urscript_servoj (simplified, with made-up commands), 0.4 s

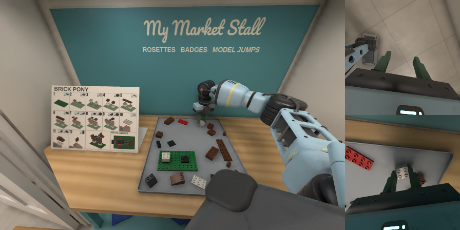R joints 119 77 -87 78 -92 92 -150, 480 -600 892, -1 -2 -100, -49 -87 2, 30. L joints 22 16 -69 26 -134 22 -155, -33 293 260, -32 0 -95, 1 100 0, 60. Torso joints 361. Base. Head -45 31. Camera 194 -64 1285, 61 -61 -52, -71 -71 0
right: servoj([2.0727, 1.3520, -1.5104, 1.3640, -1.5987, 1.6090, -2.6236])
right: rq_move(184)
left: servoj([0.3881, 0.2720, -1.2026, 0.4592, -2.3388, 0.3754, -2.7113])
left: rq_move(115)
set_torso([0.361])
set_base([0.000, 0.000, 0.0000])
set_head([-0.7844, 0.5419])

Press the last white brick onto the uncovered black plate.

right: servoj([2.0524, 1.4305, -1.4527, 1.8283, -1.5649, 1.6472, -2.1174])
right: rq_move(254)
set_base([0.000, 0.000, -0.0001])
